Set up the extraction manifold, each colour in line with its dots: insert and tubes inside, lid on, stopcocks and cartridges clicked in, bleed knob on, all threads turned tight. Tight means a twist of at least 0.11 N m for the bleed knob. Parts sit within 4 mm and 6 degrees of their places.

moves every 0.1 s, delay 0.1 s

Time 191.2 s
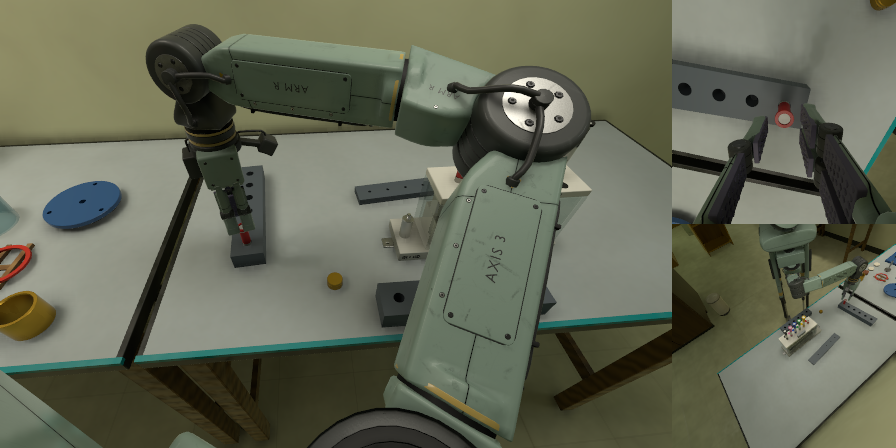C545 R457592344500600500536500407032e543538319 E526546

R504497480500491500500
R503503482500491500500e507505499
R503507484500492500500e507507500
R502506490e503505501
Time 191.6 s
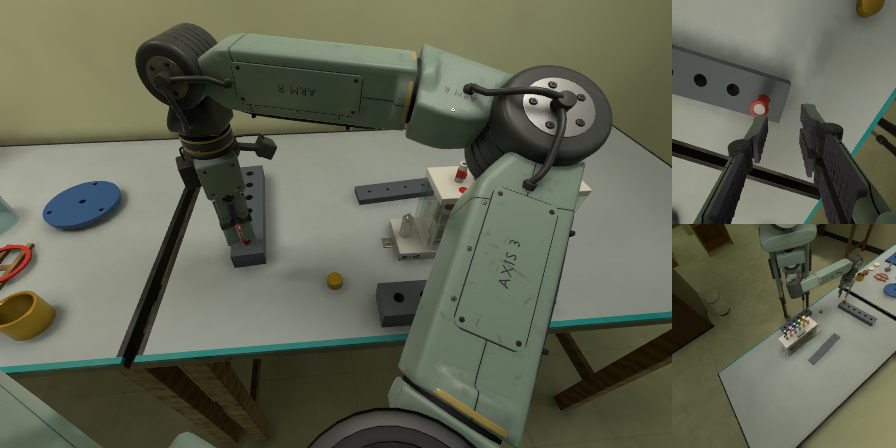C545 R458591336500600500548500412032e547539318 E526546

hold
hold
R499501500
R499500501
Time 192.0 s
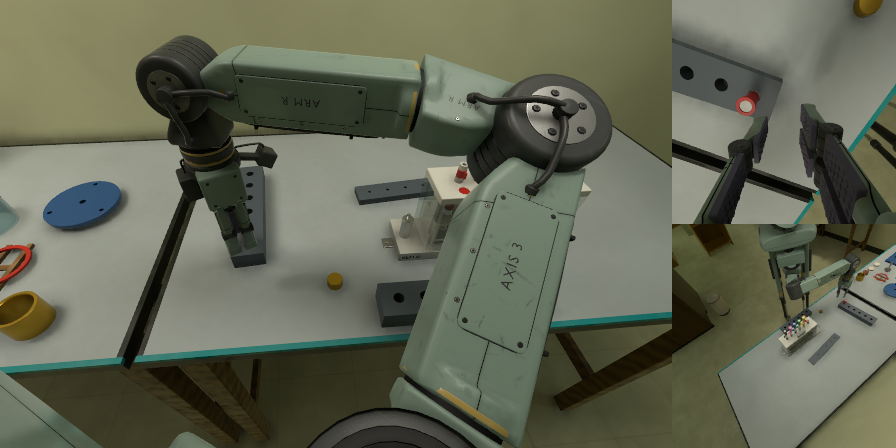C545 R459592334500600500550500413032e547540318 E526546

R499497506
R498494513
R497495518
R497498519
